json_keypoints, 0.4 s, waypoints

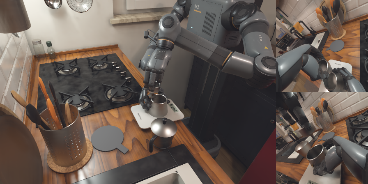R 511 254 45, -3 91 -40, 100 4 1, 73, tips 17 1 124, 27 89 125, 6 92 124, -13 40 62. L 548 265 161, 2 0 -100, -70 -71 -1, 42, tips 17 -14 124, 26 -72 125, 6 -74 125, -13 -42 57. Camera 827 773 536, -32 -75 -58, -92 39 2
{"right": {"points": [514.7, 144.4, 93.1, 464.9, 252.4, 44.3, 557.4, 255.7, 44.8], "thumb": [16.8, 1.3, 123.9], "index": [27.4, 88.9, 124.9], "middle": [5.6, 91.7, 124.3], "ring": [-13.2, 40.1, 61.8]}, "left": {"points": [545.7, 265.1, 280.7, 526.7, 242.5, 160.4, 570.0, 286.8, 161.2], "thumb": [17.2, -14.3, 123.6], "index": [25.8, -71.7, 124.6], "middle": [5.6, -73.8, 124.5], "ring": [-13.5, -42.1, 56.7]}}

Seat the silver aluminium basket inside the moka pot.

{"right": {"points": [523.5, 145.7, 92.9, 481.0, 254.1, 44.0, 559.3, 256.7, 44.5], "thumb": [17.7, 11.8, 124.0], "index": [27.5, 84.6, 124.7], "middle": [5.6, 86.8, 124.2], "ring": [-13.2, 41.1, 57.5]}, "left": {"points": [521.5, 258.5, 267.3, 505.0, 240.4, 147.4, 537.3, 275.9, 147.2], "thumb": [17.1, -24.4, 122.5], "index": [25.9, -68.0, 123.6], "middle": [5.6, -66.7, 122.6], "ring": [-13.3, -41.7, 56.9]}}
